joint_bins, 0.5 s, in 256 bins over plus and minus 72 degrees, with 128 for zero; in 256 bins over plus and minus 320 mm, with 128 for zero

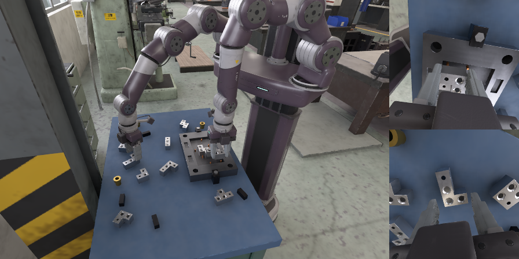R joints 4 67 32 42 0 39 -4, 560 -220 47, 1 0 -100, 1 -100 0, 56. L joints -28 41 36 103 9 1 78, 331 43 83, 0 0 -100, 86 -52 0, 43. Torso joints 831. Base. Camera 849 441 649, -56 -59 -58, -73 68 2

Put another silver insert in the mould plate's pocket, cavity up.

128 128 128 128 128 128 128 152 128 128 133 123 130 128 126 89 128 128 128 128
